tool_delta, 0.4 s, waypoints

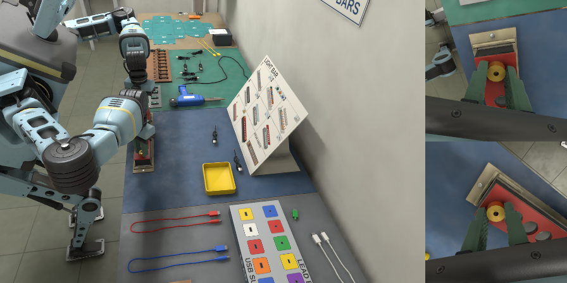R -219 698 733, 0 100 0, -84 0 54, 23. L -266 700 1008, 0 100 0, 98 0 -21, 23. Base. Camera 770, 3 66 75, 100 -4 0

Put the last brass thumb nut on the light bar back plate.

R500500502500500545490 L500501501500500545490 B500500500
